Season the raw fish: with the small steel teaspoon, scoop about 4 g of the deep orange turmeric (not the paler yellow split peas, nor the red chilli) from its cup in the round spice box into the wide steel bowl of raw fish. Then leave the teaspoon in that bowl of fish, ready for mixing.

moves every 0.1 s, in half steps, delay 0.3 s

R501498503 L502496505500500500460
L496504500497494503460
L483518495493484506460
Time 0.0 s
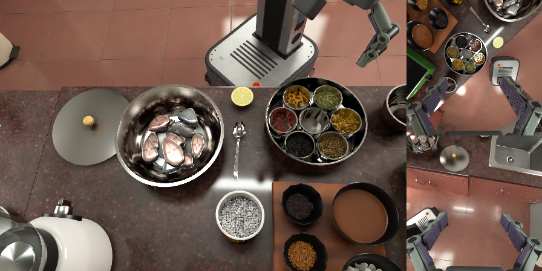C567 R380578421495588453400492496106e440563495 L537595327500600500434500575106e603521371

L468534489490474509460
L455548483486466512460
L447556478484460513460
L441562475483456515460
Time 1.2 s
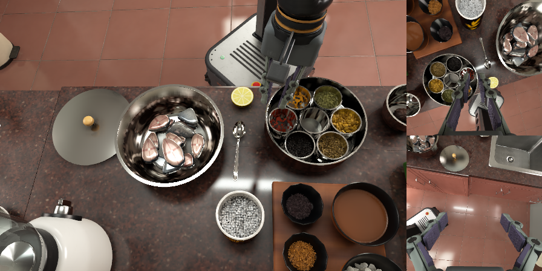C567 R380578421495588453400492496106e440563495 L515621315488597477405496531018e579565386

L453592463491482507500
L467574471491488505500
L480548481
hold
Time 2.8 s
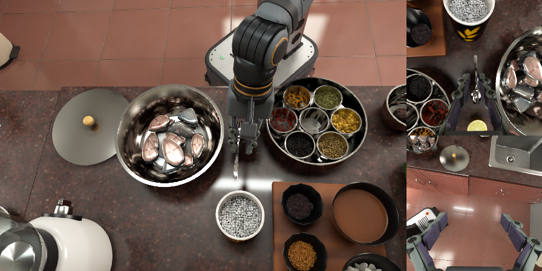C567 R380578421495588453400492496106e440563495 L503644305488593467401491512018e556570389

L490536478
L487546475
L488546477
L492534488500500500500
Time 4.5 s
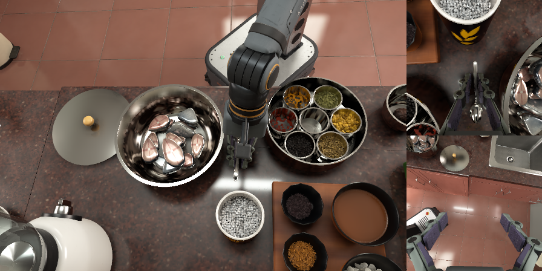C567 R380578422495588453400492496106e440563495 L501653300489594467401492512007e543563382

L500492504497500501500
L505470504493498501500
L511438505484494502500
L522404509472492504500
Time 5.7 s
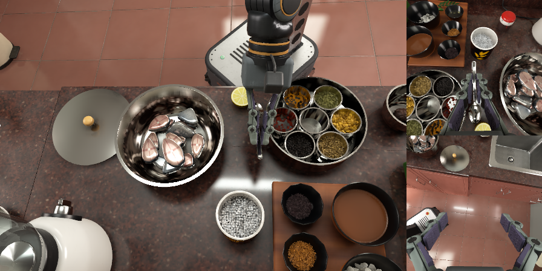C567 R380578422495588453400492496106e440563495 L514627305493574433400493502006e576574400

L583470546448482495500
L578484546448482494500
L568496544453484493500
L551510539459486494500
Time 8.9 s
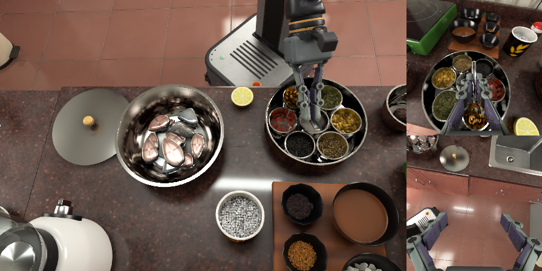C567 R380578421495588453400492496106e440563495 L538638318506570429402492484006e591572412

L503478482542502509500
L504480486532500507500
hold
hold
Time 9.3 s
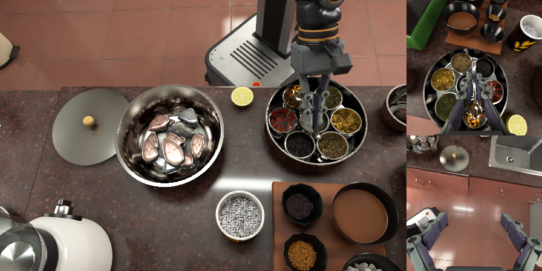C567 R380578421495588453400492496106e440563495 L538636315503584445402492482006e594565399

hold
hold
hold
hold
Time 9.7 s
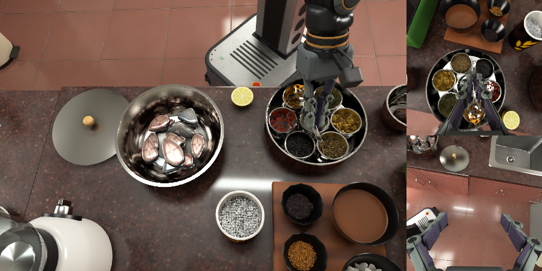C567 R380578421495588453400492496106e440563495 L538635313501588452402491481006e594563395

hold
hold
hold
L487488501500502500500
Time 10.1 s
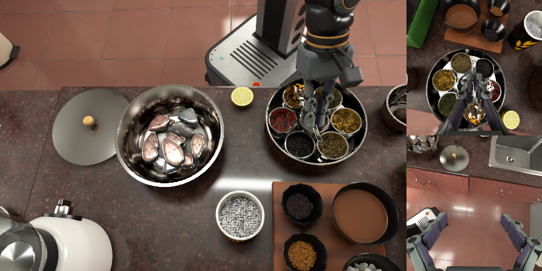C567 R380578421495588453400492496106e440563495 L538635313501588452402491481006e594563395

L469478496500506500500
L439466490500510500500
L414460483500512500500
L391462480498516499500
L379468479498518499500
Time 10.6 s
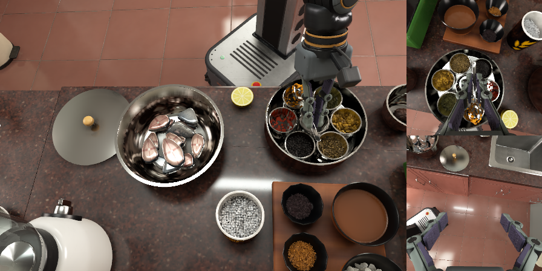C567 R380578421495588453400492496106e440563495 L536633313501588452402491483006e592564395

L372474479496520500500
L370478480493522501500
L370480480490522502500
L369482482488522503500
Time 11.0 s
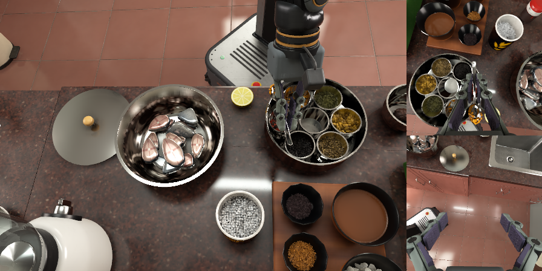C567 R380578421495588453400492496106e440563495 L519628309497588452401492492006e576571394

L370482484481522505500
L371480487474520506500
L381480493464518509500
L394480499458514513500
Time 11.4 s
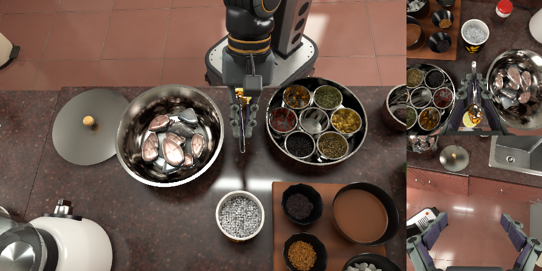C567 R380578421495588453400492496106e440563495 L498625306490585449400491504006e557573395

L414482507453512515500
L433484511450510516500
L450490516449508518500
L465492522449508518500
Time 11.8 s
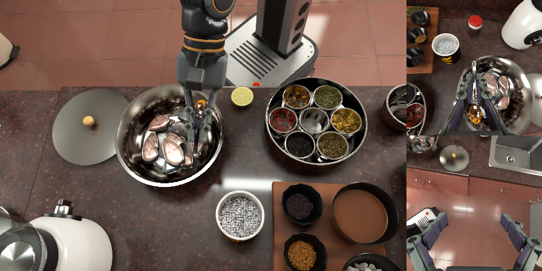C567 R380578422495588453400492496106e440563495 L477622304480572433402488516006e546575400

L478490527449506518500
L490488533451506518500
L500484537451504518500
L506484537451504518500
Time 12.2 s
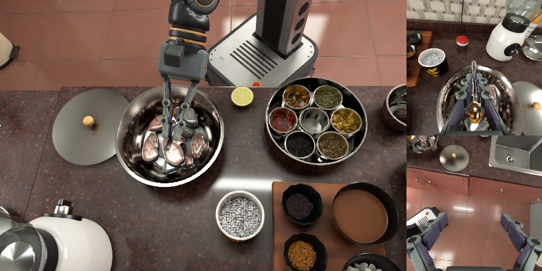C567 R380578422495588453400492496106e440563495 L470621306473552419404485522006e544578408

L509486541451504518500
L509488541451504518500
L510492543451504518500
L511492541451504518500
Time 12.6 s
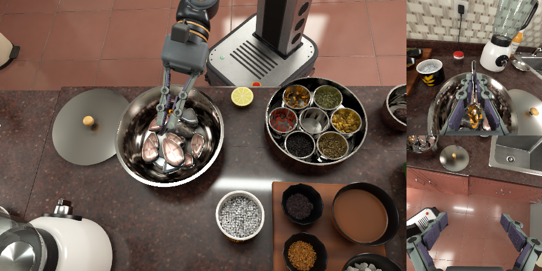C567 R380578422495588453400492496106e440563495 L470618310469525408405483528006e546580416

L511494541452504517500
L510494539456506516500
L505494528469506511500
L504496517
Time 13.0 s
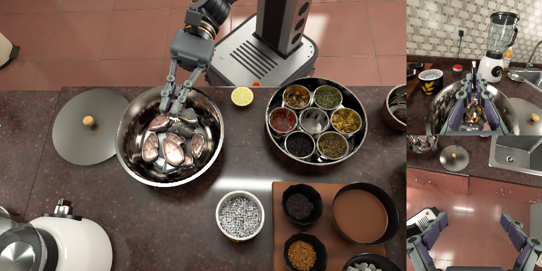C567 R380578422495588453400492496106e440563495 L471617316467497406407483533006e544580417

L503496508494502504500
hold
hold
hold
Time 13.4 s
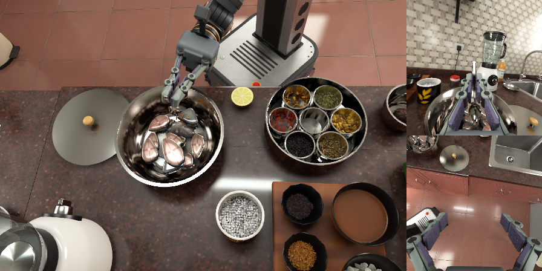C567 R380578422495588453400492496106e440563495 L472617321465480408409483538006e541579415

hold
hold
hold
hold
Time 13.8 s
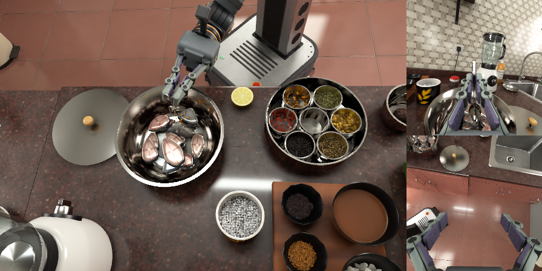C567 R380578422495588453400492496106e440563495 L472617321465480408409483538006e541579415

hold
hold
hold
hold
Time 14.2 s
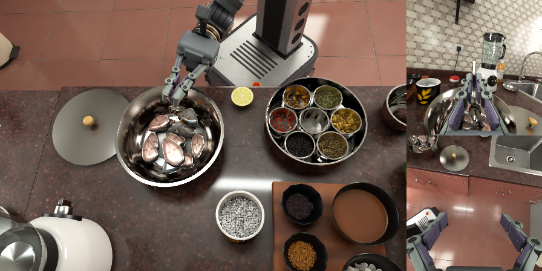C567 R380578422495588453400492496106e440563495 L472617321466480408409483538006e541579415

hold
hold
hold
hold
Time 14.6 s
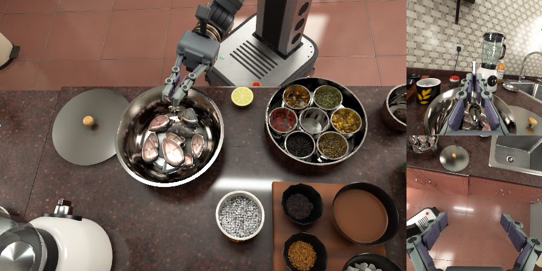C567 R380578422495588453400492496106e440563495 L472617321466480408409483538006e541579415

hold
hold
hold
hold
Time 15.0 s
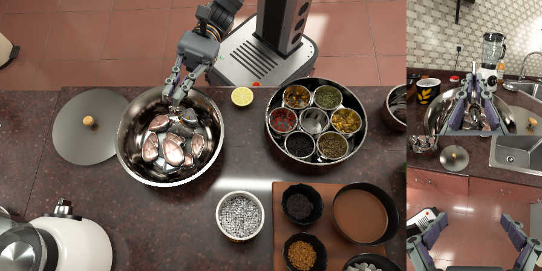C567 R380578422495588453400492496106e440563495 L472617321466480408409483538006e541579415

hold
hold
hold
hold
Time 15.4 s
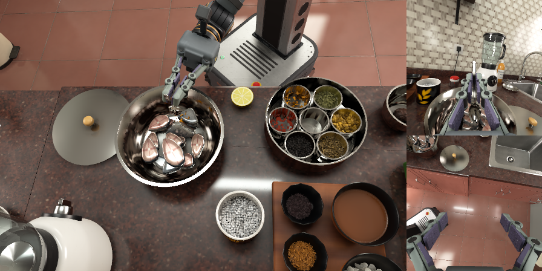C567 R380578422495588453400492496106e440563495 L472617321466480408409483538006e541579415

hold
hold
hold
hold
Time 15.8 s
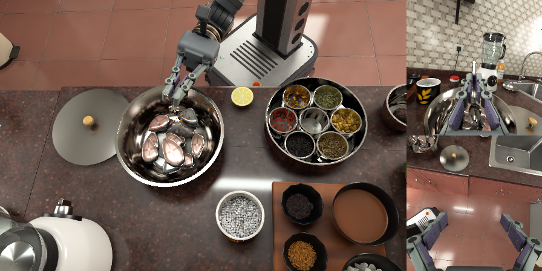C567 R380578422495588453400492496106e440563495 L472617321466480408409483538006e541579415

hold
L500498494510500496500
L497500486524500490500
L496502479534502486500
L493504475541504485500
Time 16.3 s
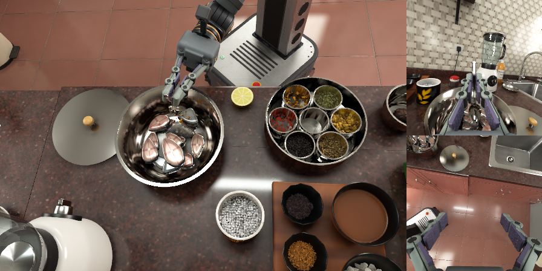C567 R380578422495588453400492496106e440563495 L472617320465481408409483538006e541579415

L490508476544504484500
L488508477544506484500
L488512477544506484500
L488512477544506484500
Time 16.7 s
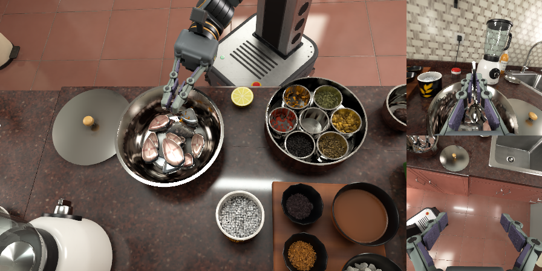C567 R380578422495588453400492496106e440563495 L471618316464506407408483534006e546580418

L487516479544506484500
L486520481545506482500
L487526484545506480500
L487528484545506480500
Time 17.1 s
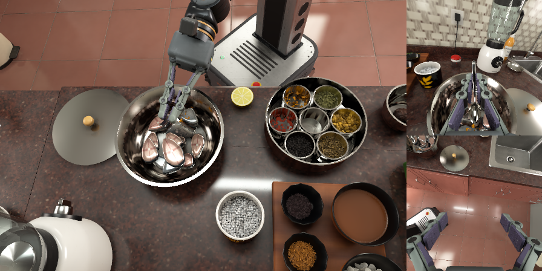C567 R380578422495588453400492496106e440563495 L469621312464531412407483532006e548580415

L488534486547506481500
L489538489545506480500
L490542492545506480500
L492544492545506480500
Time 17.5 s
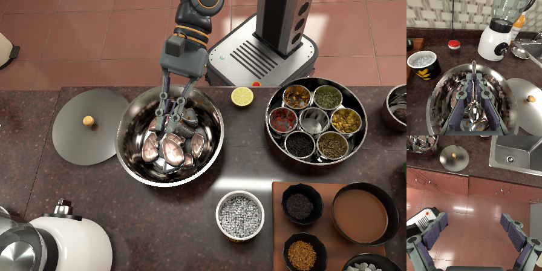C567 R380578422495588453400492496106e440563495 L467626308467555424406486531006e545578408

L493548491545504480500
L494552493543504479500
L495548496536504482500
L498538499527502487500
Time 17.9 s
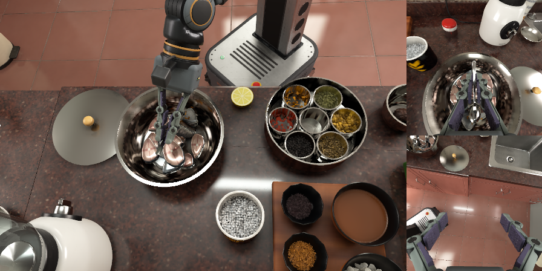C567 R380578422495588453400492496106e440563495 L466633307471573438405489530006e538572399

L500522500516502492500
hold
hold
hold
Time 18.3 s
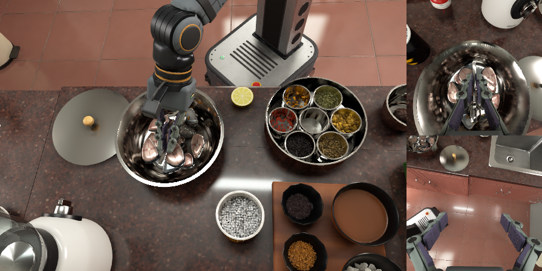C567 R380578421495588453400492496106e440563495 L464640306477585452405491530006e529564391

hold
hold
hold
hold
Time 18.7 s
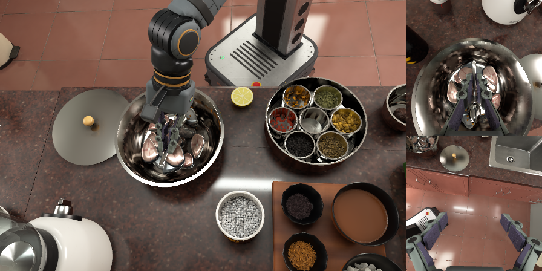C567 R380578422495588453400492496106e440563495 L465641306478586453405492531006e528563390

hold
hold
hold
hold
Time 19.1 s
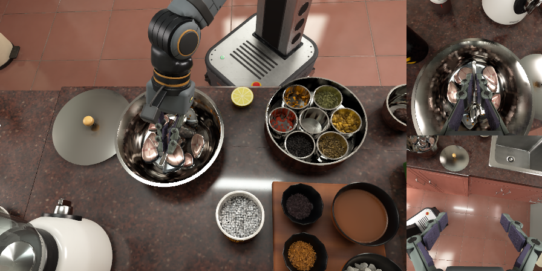C567 R380578422495588453400492496106e440563495 L464641306478586453405492530006e528563390

hold
hold
hold
hold
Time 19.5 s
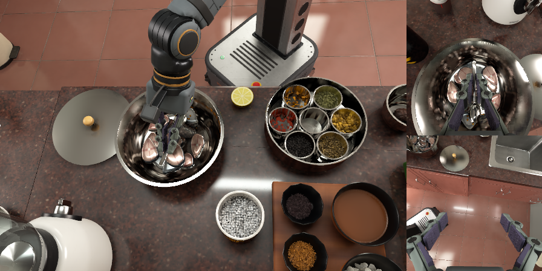C567 R380578422495588453400492496106e440563495 L464641306478586453405492530006e528563390

hold
hold
hold
hold
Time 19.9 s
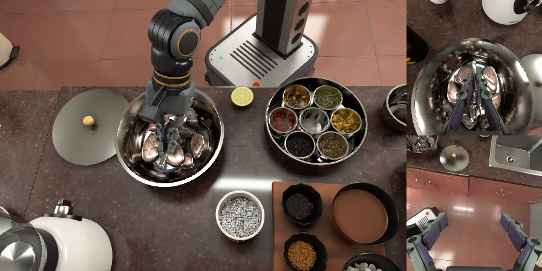C567 R380578422495588453400492496106e440563495 L464641306478586453405492530006e528563390

hold
L503496503500500500525
hold
hold
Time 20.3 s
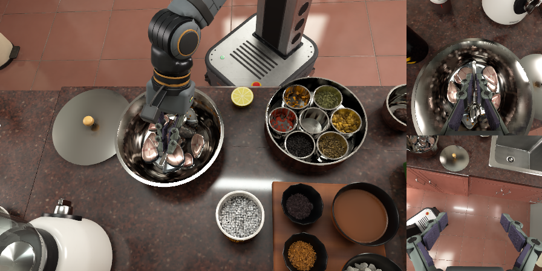C567 R380578422495588453400492496106e440563495 L464641306478586453405492530006e528563390

hold
hold
hold
L503488503
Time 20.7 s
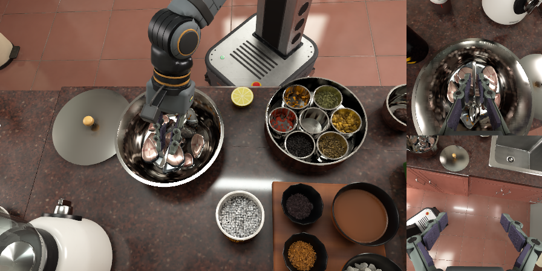C567 R380578422495588453400492496106e440563495 L464641306478586453405492530027e529563390

L505466509
L511438520
L518406534
L526384548
